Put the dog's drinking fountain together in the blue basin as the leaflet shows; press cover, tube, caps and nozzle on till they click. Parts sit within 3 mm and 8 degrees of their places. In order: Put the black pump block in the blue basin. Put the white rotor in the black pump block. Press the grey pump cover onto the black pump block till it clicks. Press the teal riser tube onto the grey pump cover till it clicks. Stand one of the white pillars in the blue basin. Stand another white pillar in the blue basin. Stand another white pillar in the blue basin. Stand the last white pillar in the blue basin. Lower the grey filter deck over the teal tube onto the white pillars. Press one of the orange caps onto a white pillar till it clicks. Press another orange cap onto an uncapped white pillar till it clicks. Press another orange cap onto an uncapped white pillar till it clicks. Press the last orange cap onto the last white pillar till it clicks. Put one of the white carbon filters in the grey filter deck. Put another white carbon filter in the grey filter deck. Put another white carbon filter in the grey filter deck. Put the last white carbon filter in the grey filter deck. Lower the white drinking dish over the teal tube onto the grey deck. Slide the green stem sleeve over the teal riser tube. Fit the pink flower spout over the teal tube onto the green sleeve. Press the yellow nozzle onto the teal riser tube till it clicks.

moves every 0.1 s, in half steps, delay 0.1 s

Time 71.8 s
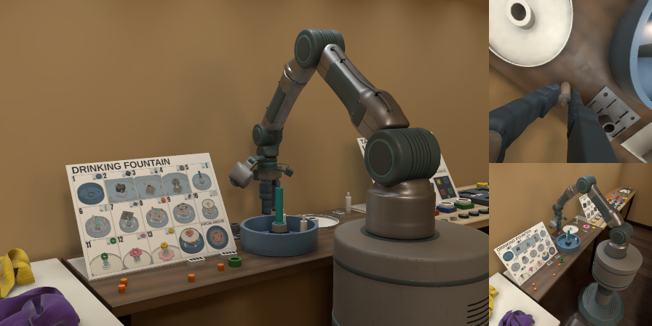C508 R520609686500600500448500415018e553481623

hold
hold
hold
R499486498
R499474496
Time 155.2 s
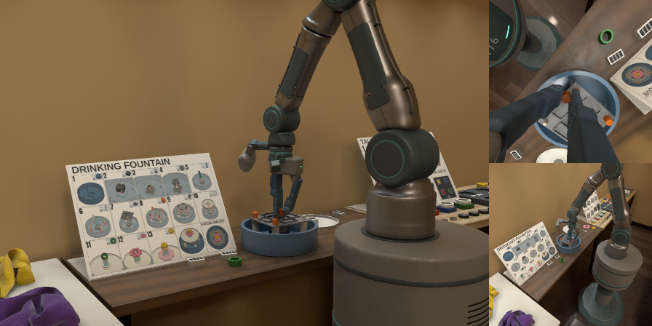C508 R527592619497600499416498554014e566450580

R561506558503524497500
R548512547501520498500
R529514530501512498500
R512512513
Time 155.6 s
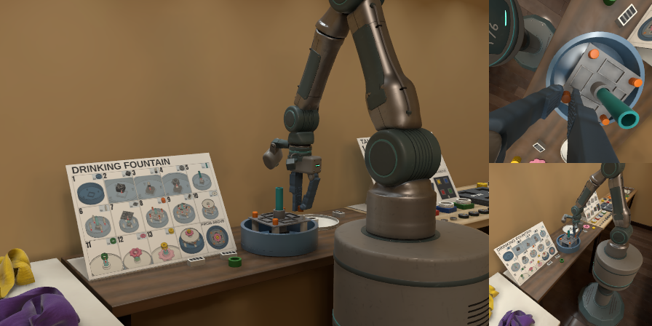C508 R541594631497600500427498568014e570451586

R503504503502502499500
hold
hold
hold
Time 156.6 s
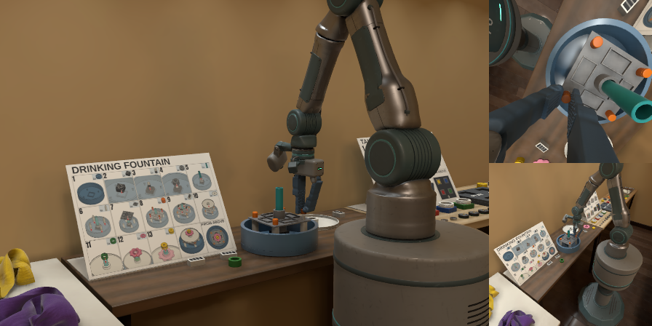C508 R542596633498600501429498570014e570451588

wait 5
R502498499
R502500501
R502504501
R502506499
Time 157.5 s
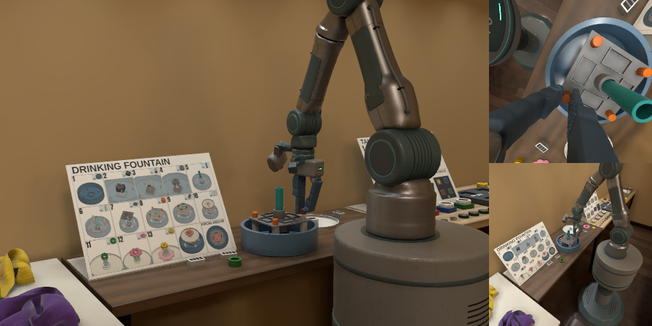C508 R542596633498600501429498570014e569452588

R501508498
R501508498
R501508498
R499508498
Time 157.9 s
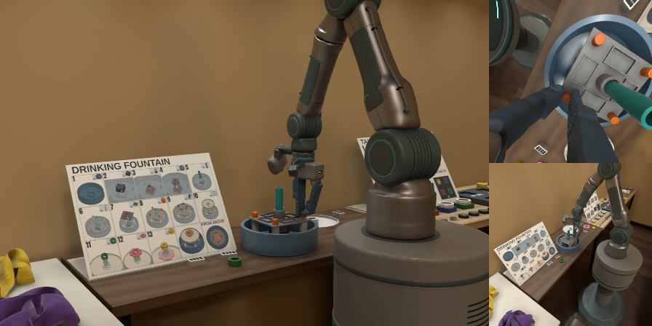C508 R542598633498600501429498570014e569452590

R499510498
R501510498
R501510498
R501514496
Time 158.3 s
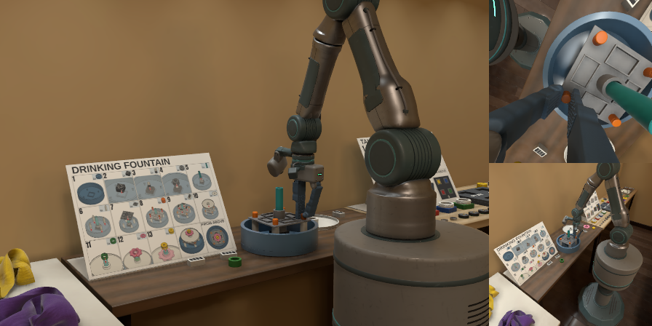C508 R542600633498600501429498570014e568453591

R501516496
R499498498
hold
hold
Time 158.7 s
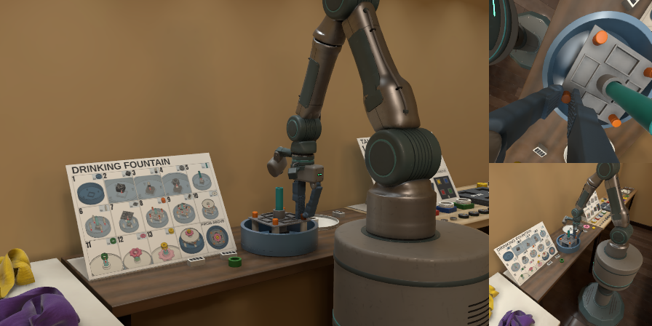C508 R542600634498600501429498570014e568453592

hold
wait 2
R501498496500500500510
hold
hold
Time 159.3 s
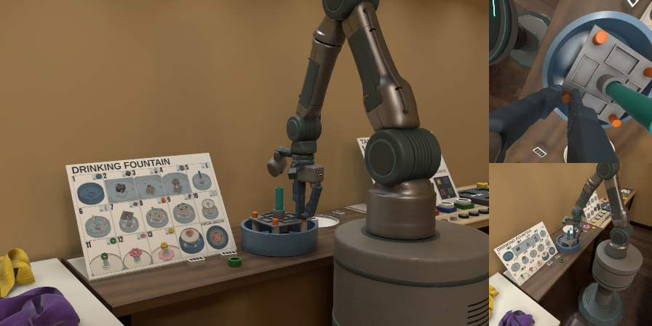C508 R542600633498600501429498570014e568453591

hold
hold
R501498498
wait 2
R500496500
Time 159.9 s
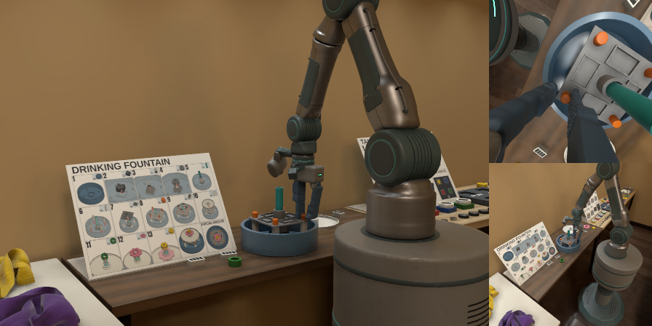C508 R542600633498600501429498570024e568453591

R500490500500500500531
R502476501
R508464506500502500500
R519460518500508500500
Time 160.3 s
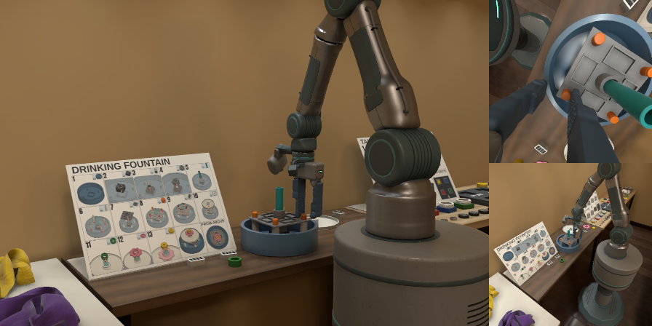C508 R542597634498600501429498570053e569452590

R534466532500512500500
R550482549500518500500
R566498561499524498500
R573514569499526498500
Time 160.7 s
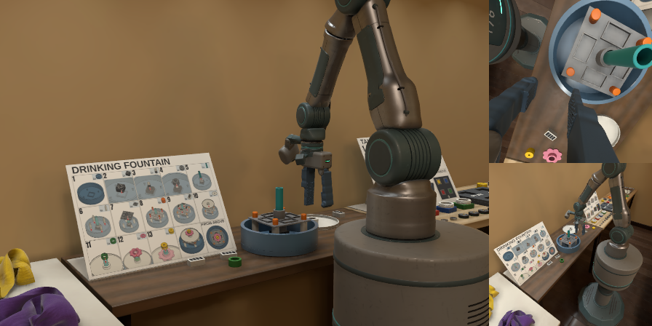C508 R551591642498600501437498578055e574451588

R575526571499526498500
R575534569501526498500
R574536567501526498500
R572538568501526498500
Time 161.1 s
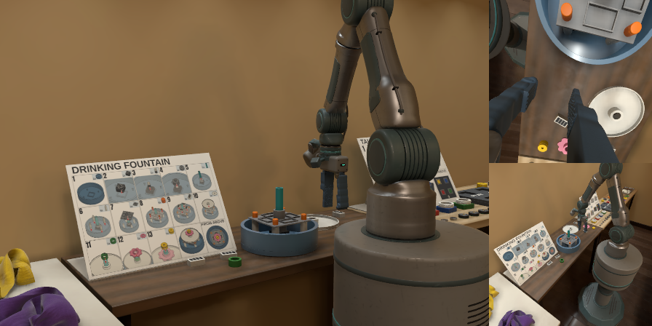C508 R567597657498600500454499589055e579456601

R572540568501526498500
R567542563501524498500
R563540557501522498500
R552538548501520498500
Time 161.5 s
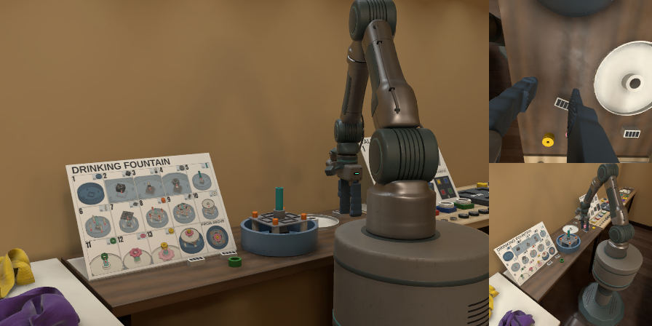C508 R582606672499600500471500596055e586464614

R541534539501516498500
R525524522
R511514509503504497500
hold
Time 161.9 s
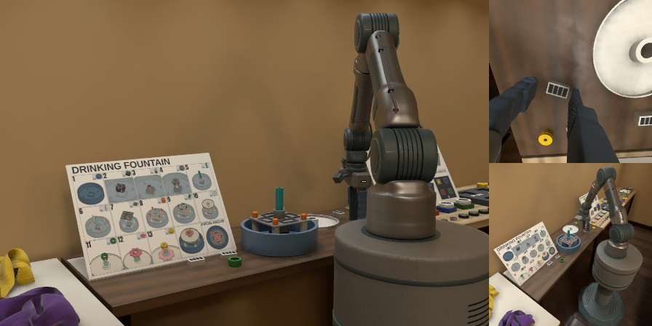C508 R590613679499600500480500598055e590471623

R499500498502500499500
hold
hold
hold
hold
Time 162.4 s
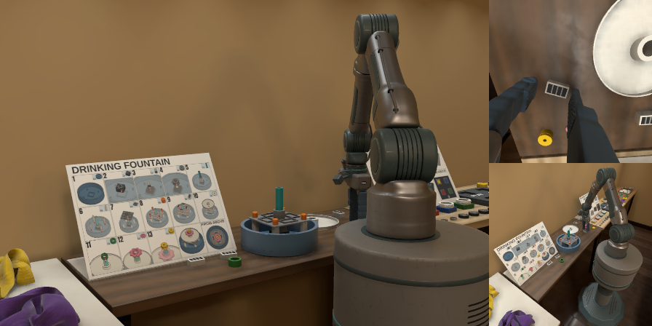C508 R590614679500600501480499598055e590472624

hold
R501504498
R503512495
R503522495
R502524493
R500518494
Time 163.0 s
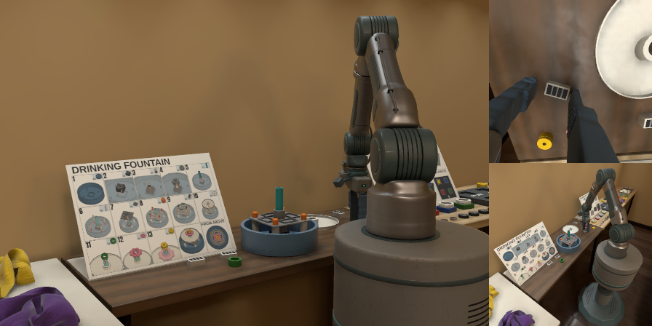C508 R590617679500600501480499598055e590474625

R500508494
hold
hold
R499498498500500500483
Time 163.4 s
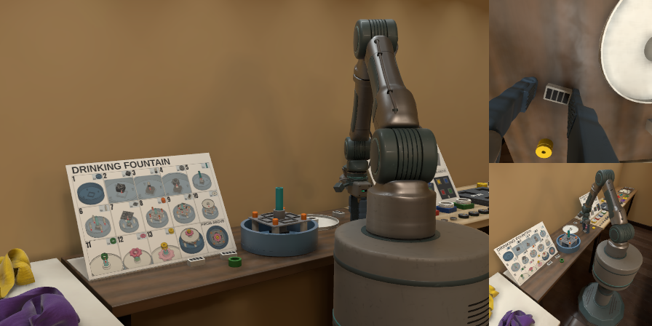C508 R590620678500600501480499598055e590475627

hold
hold
hold
hold
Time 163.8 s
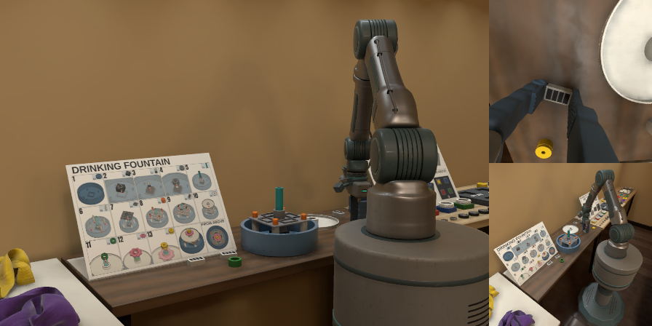C508 R590620678500600500480500598041e590475627

hold
R497484497
R492472494
R479454485500496500500
R464440474500494500500
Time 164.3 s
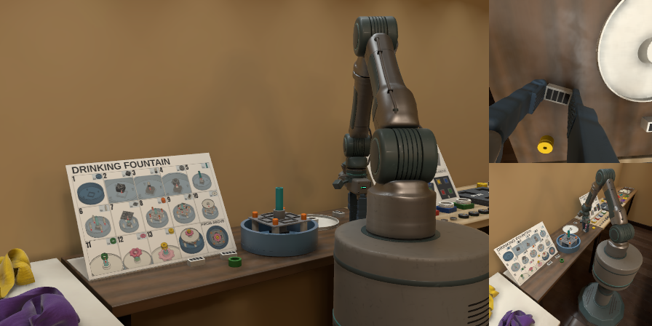C508 R589616678500600500480500598041e590473625

R445428465500492500500
R433426458500490500500
R425428454498488501500
R420430451498488501500
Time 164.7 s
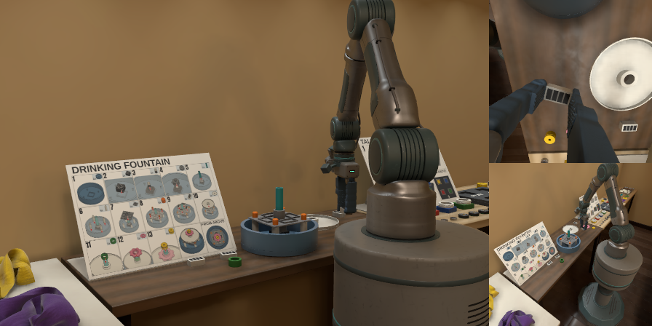C508 R577601670500600501474499596041e584463613

R419434452498488501500
R418436450499488502500
R418438450499488502500
R417440448498488501500
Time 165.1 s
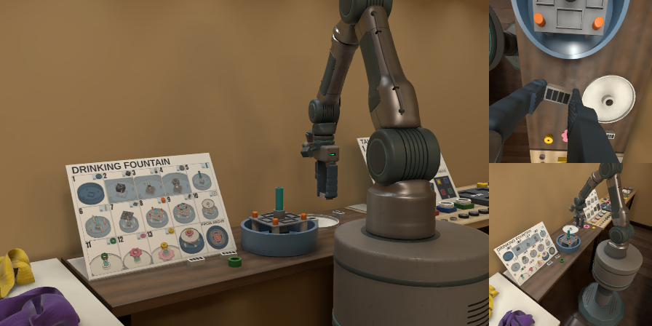C508 R559588660500600501465499594041e578455599

R416442448498488501500
R413446447499488502500
R411450445499488502500
R408458444498486501500
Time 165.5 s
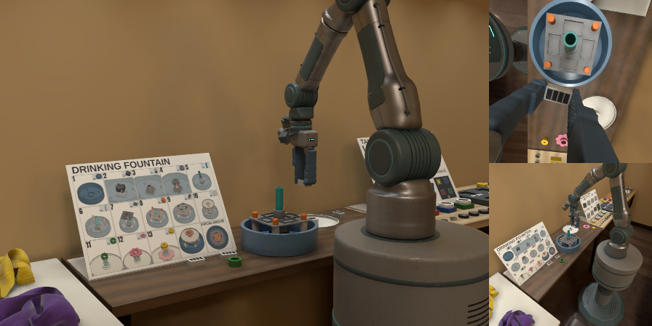C508 R541576649500600501457500590041e574450586

R409474446498486501500
R414492449499488502500
R426516456499490502500
R443540466499492502500
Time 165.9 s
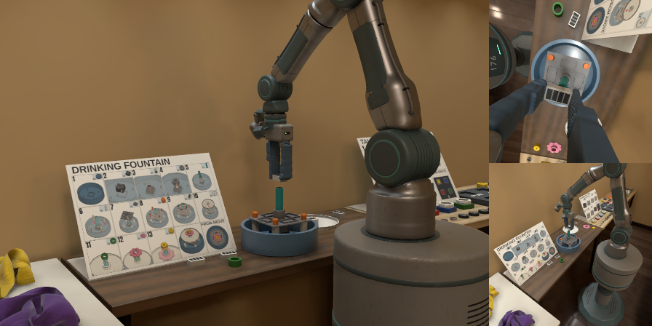C508 R522572638500600501449500586041e569449580

R463568477499494502500
R480584487
R492584494
R499572496
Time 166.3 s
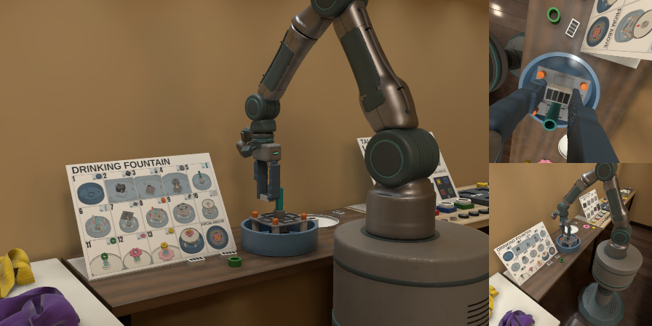C508 R515587634500600500446500584041e560453585

R501546498
R501522498
hold
R502500499500498500500
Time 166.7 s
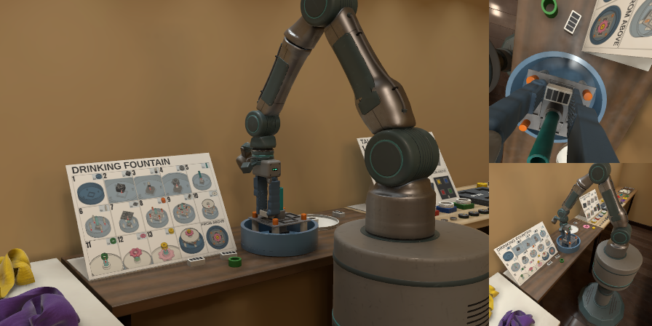C508 R515596634500600500446500584041e555457591

hold
hold
hold
R501496498
hold
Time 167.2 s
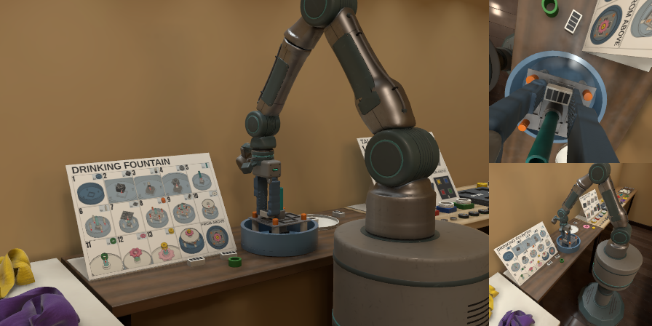C508 R515596634500600500445500583041e555457591

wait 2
R500500500
R500504500502500499500
R499506498
R501506498
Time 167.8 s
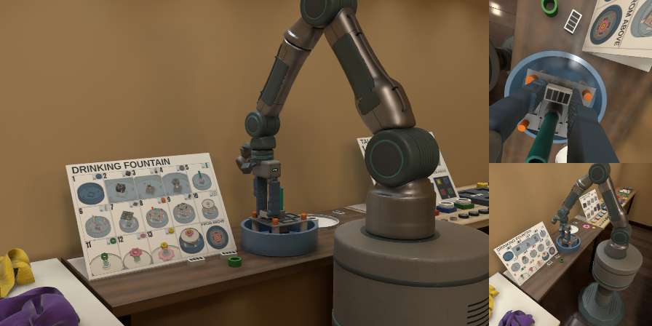C508 R514597634500600500445500584041e554458591

R501504498
R502502499
R501502498
hold
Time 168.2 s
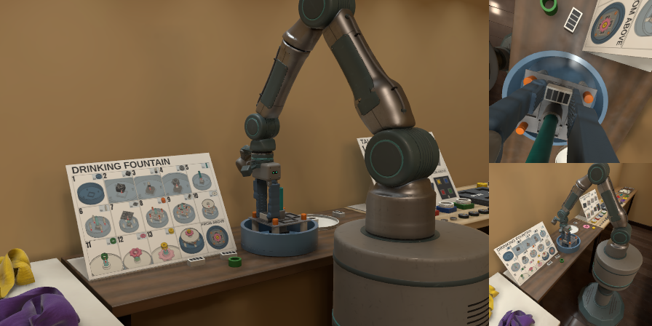C508 R514598634500600500445500584041e554458592

hold
hold
R500498500500502500506
hold
hold
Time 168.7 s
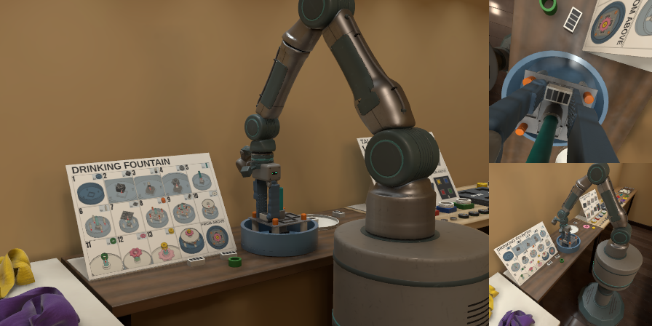C508 R514599634500600500446500584041e553458592

hold
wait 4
R502494499
R500488500
R500470500
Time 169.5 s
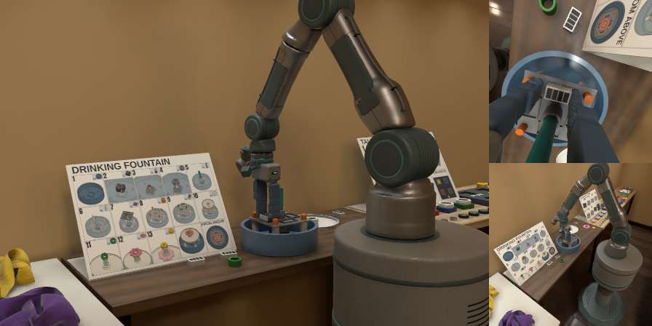C508 R514598634500600500446500584047e554458592

R499452498501498502508
R498432494501496502500
R496420493500494500500
R489412489499488498500
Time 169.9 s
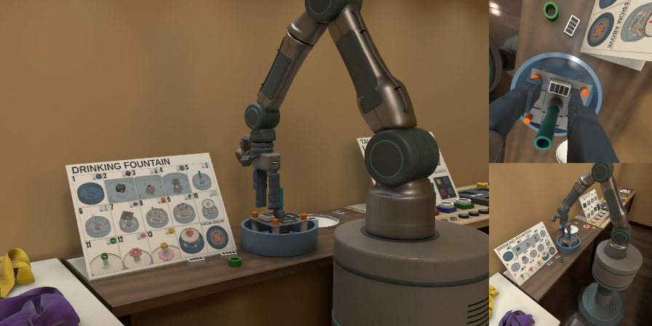C508 R514589634499600501445499583054e558454587

R481414482499482498500
R473428476500476500500
R469446469500472500500
R461468465500466500500
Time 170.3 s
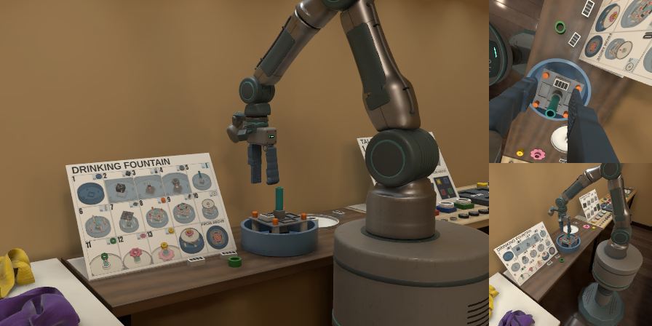C508 R510572631500600501435499576055e564449578

R459488463500464500500
R459504461498462501500
R459514461498462501500
R461522463500464500500
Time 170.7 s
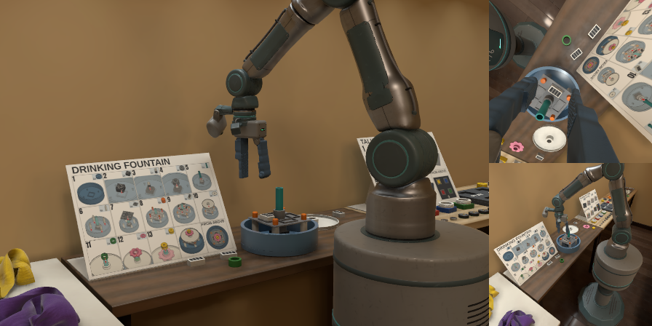C508 R501568623500600501417500556055e562449574

R461528463501464502500
R460532461499462502500
R459534461498462501500
R459534463499464502500
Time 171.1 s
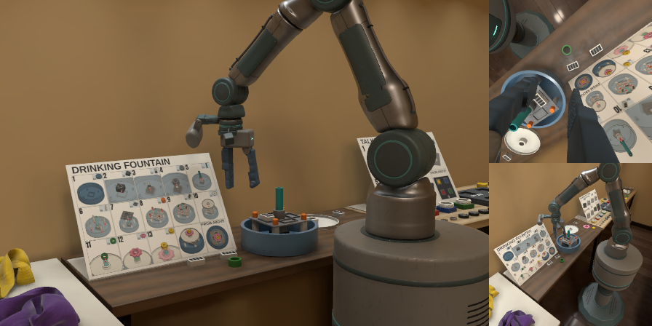C508 R492575615500600501405500530055e555452574

R459534463501464502500
R461536463501462502500
R459536463498462501500
R459540463498464501500
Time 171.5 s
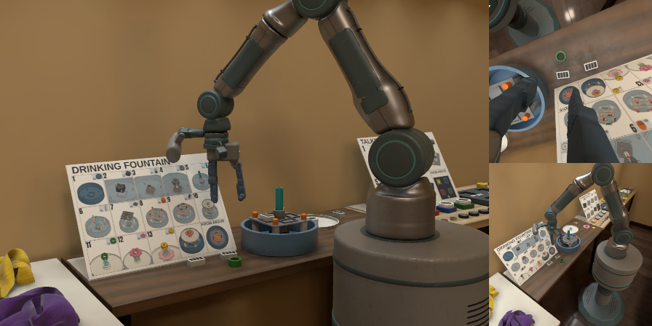C508 R483583607500600501400500502055e546455574

R461542463499464502500
R461548463501462502500
R461552465501464502500
R462562467498466501500
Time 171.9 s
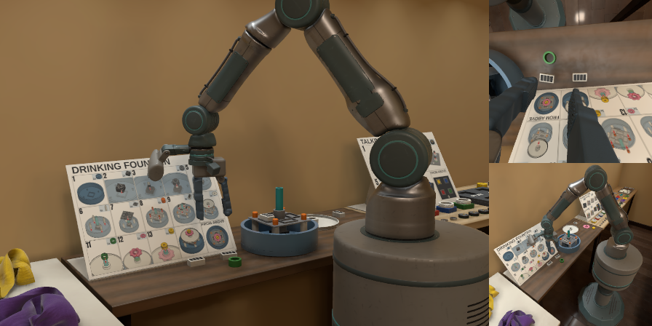C508 R473592599500600501403500474055e536461574

R465568470499468502500
R477568475501476502500
R488560485501486502500
R496540493
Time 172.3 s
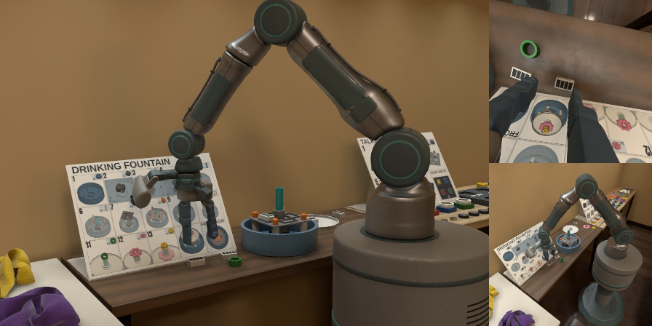C508 R466607593500600501412500453055e524470574

R499520498499498502500
R502504499
R504500501500500500500
hold
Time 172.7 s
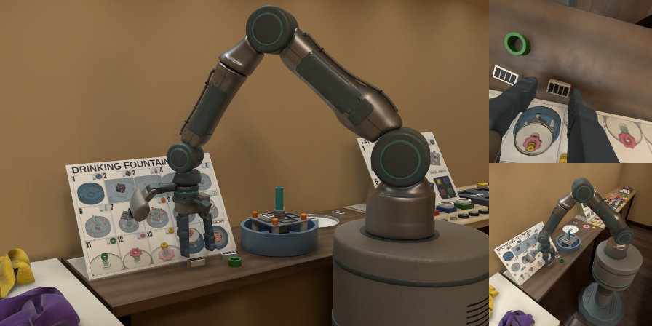C508 R465613592499600500413499450055e521474574

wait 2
R502496499
hold
R504496501
R504496501
hold
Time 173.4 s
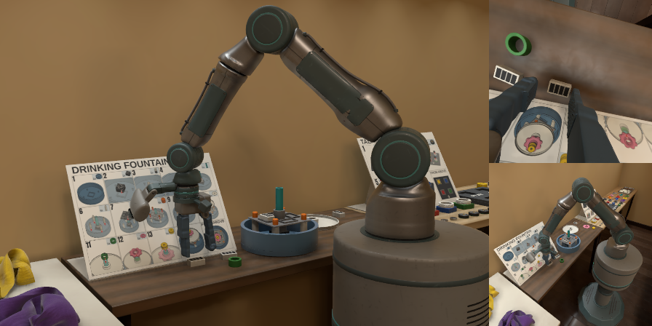C508 R465613592500600501413500450055e521474574

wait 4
R499506498
R499514496
R501524498
R504524501
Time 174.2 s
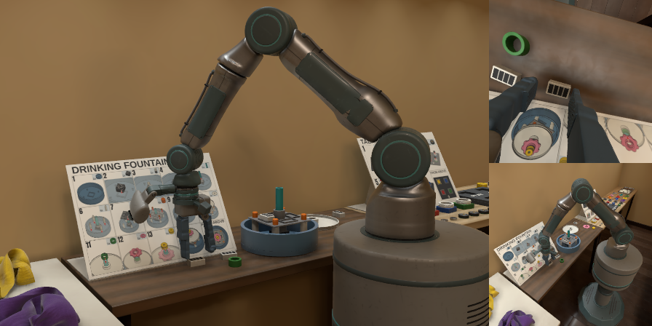C508 R465615592500600501413500450055e520475574

R505518503
R504510501
hold
hold
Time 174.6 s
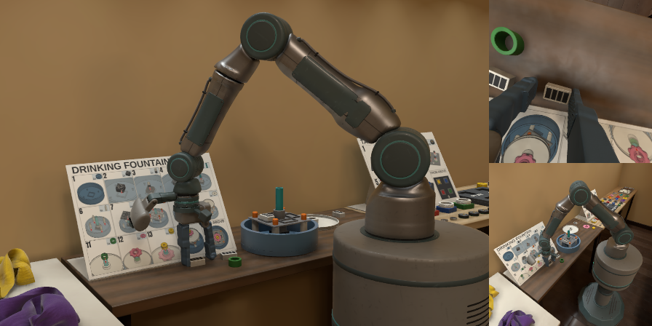C508 R465620592500600500413500450055e517477575

R502496501500500500483
hold
hold
hold
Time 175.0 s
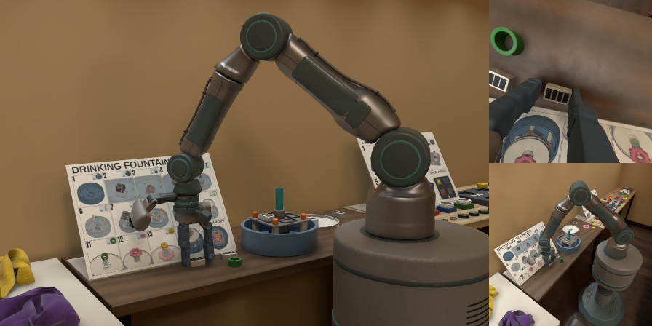C508 R465620592500600500413500450042e517477575

hold
hold
R504486499
R506474498
R513454501
